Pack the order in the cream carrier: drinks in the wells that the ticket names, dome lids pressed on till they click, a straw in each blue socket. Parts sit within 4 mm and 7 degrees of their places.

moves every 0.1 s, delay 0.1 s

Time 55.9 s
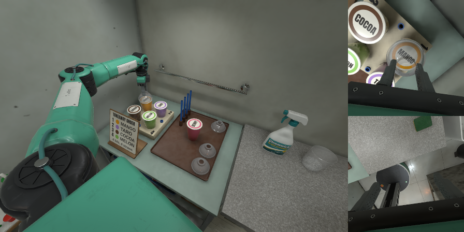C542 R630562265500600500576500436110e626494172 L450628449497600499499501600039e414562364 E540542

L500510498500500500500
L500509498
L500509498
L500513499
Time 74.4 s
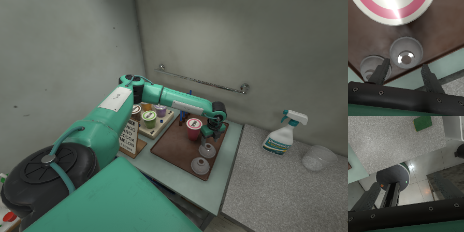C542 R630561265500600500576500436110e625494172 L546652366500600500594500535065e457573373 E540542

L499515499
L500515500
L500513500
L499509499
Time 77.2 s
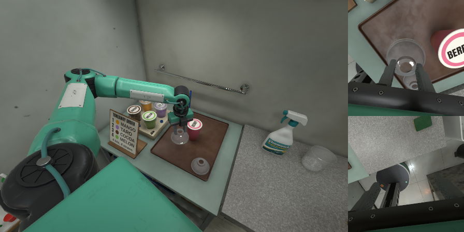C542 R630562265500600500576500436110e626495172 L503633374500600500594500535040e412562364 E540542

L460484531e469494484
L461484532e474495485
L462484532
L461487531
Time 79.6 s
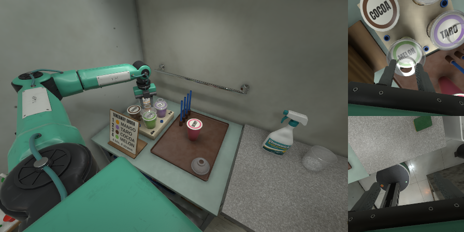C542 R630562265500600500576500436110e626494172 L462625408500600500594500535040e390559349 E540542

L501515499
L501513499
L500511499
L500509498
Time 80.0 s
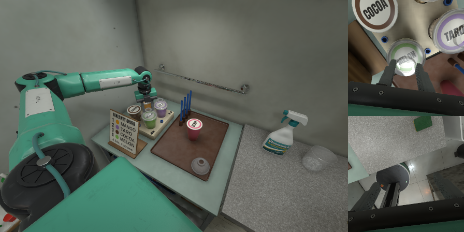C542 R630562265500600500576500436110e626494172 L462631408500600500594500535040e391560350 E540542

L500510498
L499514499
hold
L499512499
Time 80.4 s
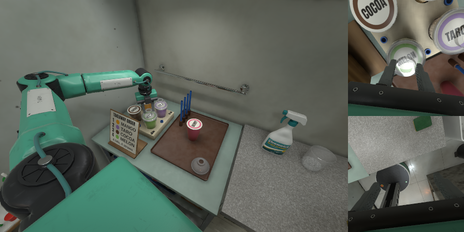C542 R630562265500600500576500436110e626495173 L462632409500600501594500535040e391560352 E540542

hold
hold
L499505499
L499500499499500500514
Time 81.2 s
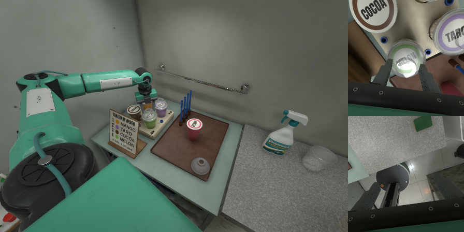C542 R630562265500600500576500436110e626494172 L462632408500600500594500535054e391560350 E540542

L500490498
L501484497
L507483491
L514486483500500500504
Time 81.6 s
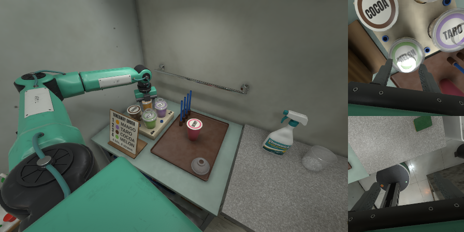C542 R630562265500600500576500436110e626494172 L463626406500600500594500535054e390560349 E540542

L524492473
L533498465500500500503e509498509
L538505463e514498513
L539510464
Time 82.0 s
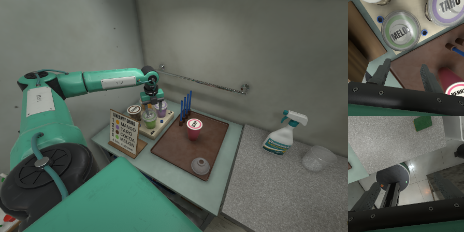C542 R630562265500600500576500436110e626494172 L476626393500600500594500535061e394559353 E540542

L539514464
L539515463500500500504
L539515464
L538515464
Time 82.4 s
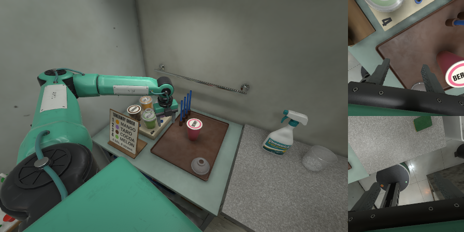C542 R630561265500600500576500436110e626494172 L494632378500600500594500535065e404561360 E540542

L538516464e534506518
L539516464e538506518
L539515465e542507517
L538516464
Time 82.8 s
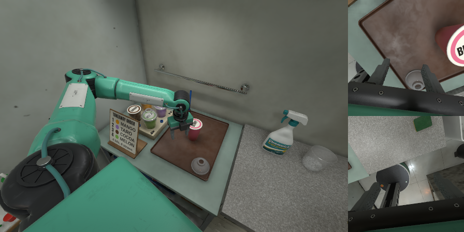C542 R630562265500600500576500436110e626494172 L511640363500600500594500535065e421564367 E540542

L538517465
L537518465
L534516469
L529515473
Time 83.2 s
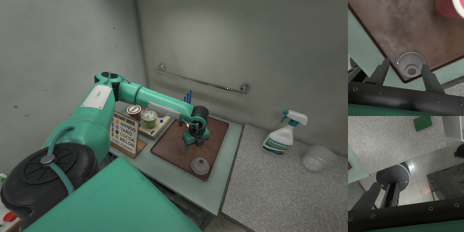C542 R630562265500600500576500436110e625494172 L527647348500600500594500535065e440571372 E540542

L520512481
L511509489
L504505495
hold
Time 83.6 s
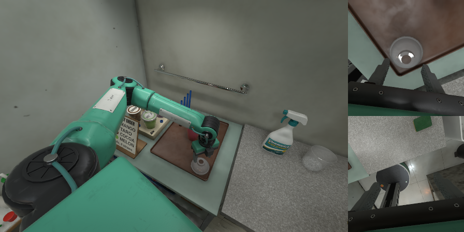C542 R630562265500600500576500436110e625494172 L534652343500600500594500535065e449574372 E540542

hold
hold
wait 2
L498500500
hold
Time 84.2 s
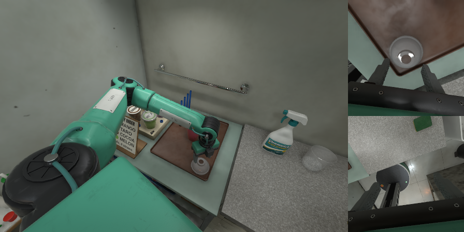C542 R630562265500600500576500436110e625494172 L533652343500600500594500535065e448575372 E540542

hold
L499499500
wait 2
L500504499500500500487
L500510499
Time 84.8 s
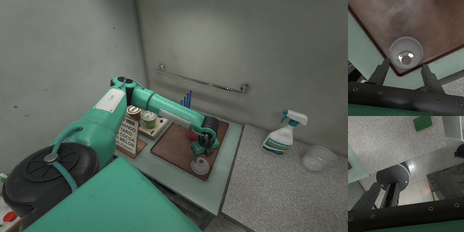C542 R630562265500600500576500436110e625494172 L533653343500600500594500535064e448575372 E540542

L500514500
L500516500e505506499
L499514499e503503500
L499509499
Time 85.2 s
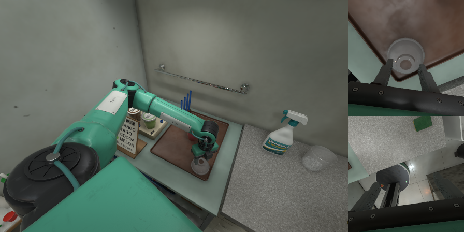C542 R630562265500600500576500436110e625494172 L533659343500600500594500535052e450577372 E540542

hold
L499501499
L499500500500500500485
L499499500
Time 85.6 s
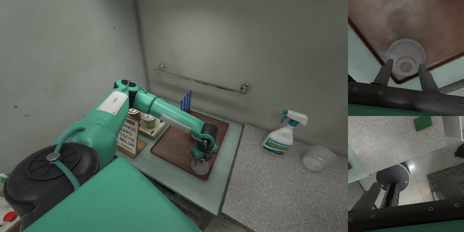C542 R630562265500600500576500436110e625494172 L534661343500600500594500535042e450578372 E540542

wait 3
L499499499500500500496
hold
hold
L499492500
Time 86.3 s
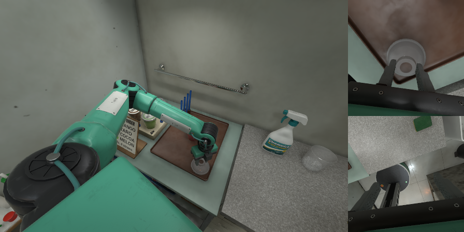C542 R630562265500600500576500436110e625494172 L533661343500600500594500535040e450578372 E540542

L498485501
L492481505
L485481510
L476478518
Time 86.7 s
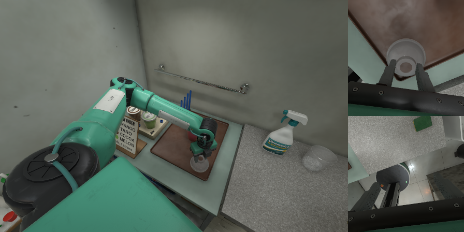C542 R630562265500600500576500436110e625494172 L530653346500600500594500535040e445574372 E540542

L469475524
L465473526
L464473526
L464474526
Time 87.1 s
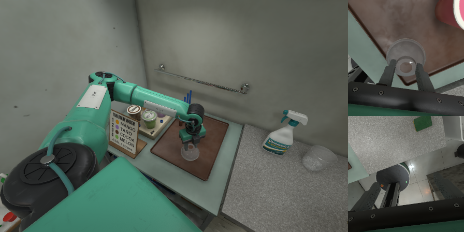C542 R630561265500600500576500436110e626494172 L516642357500600500594500535040e426567369 E540542

L464474526
L464473526e463484486
L464474526
L464474527
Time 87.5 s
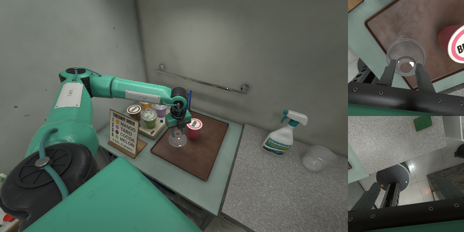C542 R630562265500600500576500436110e626494172 L500631368500600500594500535040e409561362 E540542

L463474527
L464474526
L464475527
L463478528
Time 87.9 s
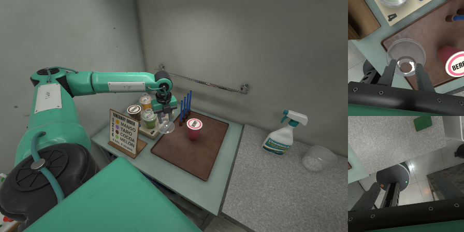C542 R630562265500600500576500436110e626494172 L485620381500600500594500535040e396558354 E540542

L462481529
L461484530
L461488530
L461491531
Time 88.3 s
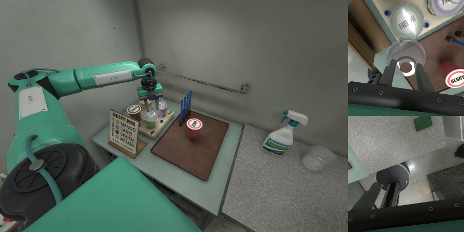C542 R630562265500600500576500436110e626494172 L468613394500600499594500535040e388558347 E540542

L461495532501500500500
L461498532
L461501533
L463506533
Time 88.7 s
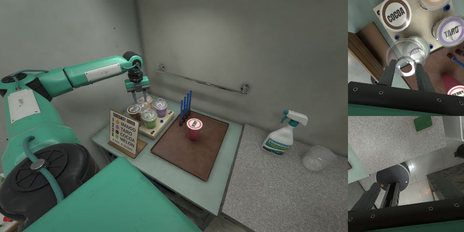C542 R630562265500600500576500436110e626494172 L450612409500600500594500535040e384558344 E540542

L465511531
L470517526
L478519521
L488517512
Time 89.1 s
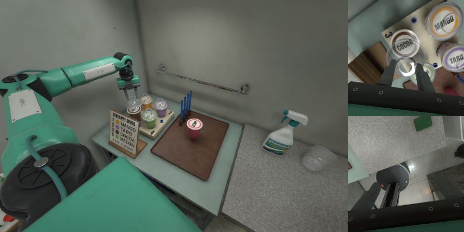C542 R630562265500600500576500436110e626494172 L437620421500600500594500535040e385558344 E540542

L495513504
L499506499
L500500498
hold
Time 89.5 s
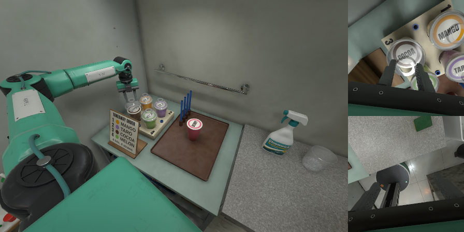C542 R630562265500600500576500436110e626494172 L435623422500600500594500535040e385559345 E540542

hold
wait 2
L502499498
hold
L501498498
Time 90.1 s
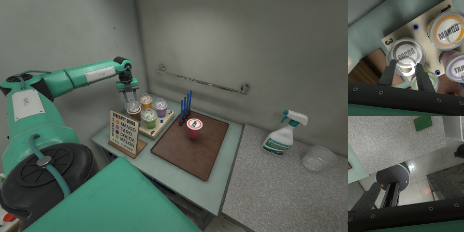C542 R630562265500600500576500436110e626494172 L436624422500600500594500535040e385559345 E540542

hold
hold
hold
L500506499
L500513499
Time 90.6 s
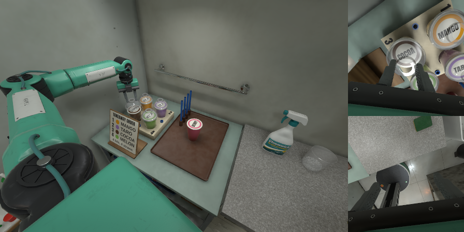C542 R630562265500600500576500436110e626494172 L436624422500600500594500535040e385559345 E540542

L500515499
L500513499
L501511498
L500509498
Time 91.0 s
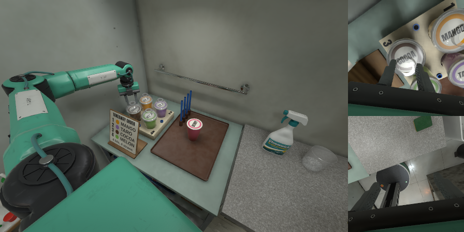C542 R630562265500600500576500436110e626494172 L436630423500600500594500535040e386560345 E540542

L500509498
L500512499
L500512499
hold
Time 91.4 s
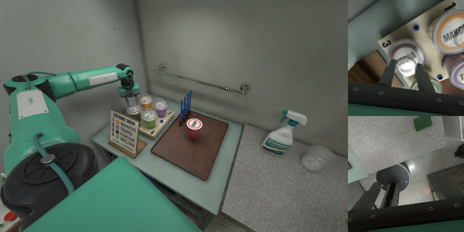C542 R630562265500600500576500436110e626495173 L436632424499600501594500535040e386560347 E540542

hold
L500505499
L499500499499500499514
L500499499
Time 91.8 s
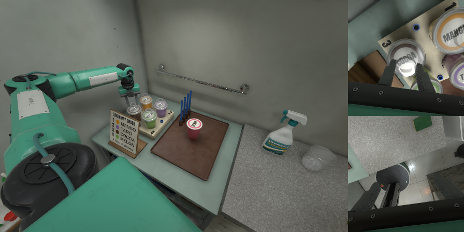C542 R630562265500600500576500436110e626494173 L436631423500600500594500535043e386560346 E540542

L500499498
L500497497500500500500
L500495497
L500489498
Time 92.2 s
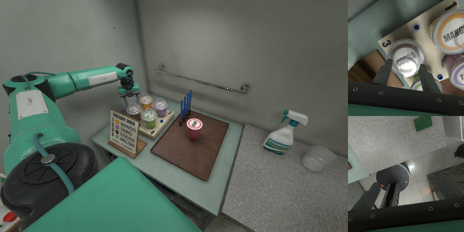C542 R630561265500600500576500436110e626494172 L436631422500600500594500535054e386560345 E540542

L502484499
L510483499500502500497
L521484497500504500492
L534486496500505500500
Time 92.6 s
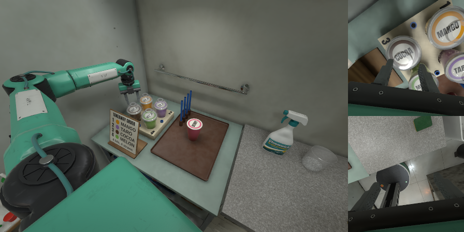C542 R630562265500600500576500436110e626494172 L440625422500600500595500533046e387559347 E540542

L545487496500507500495
L551488495500507500500
L553489495500506500496
L553489494500506500500
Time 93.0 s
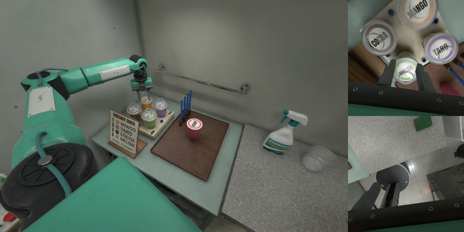C542 R630562265500600500576500436110e626494172 L461620421500600500597500523037e397560354 E540542

L553489494500507500500e532500521
L552489494500507500500e535498521
L553489495501506500500e537499520
L553491495501506500500e539499519
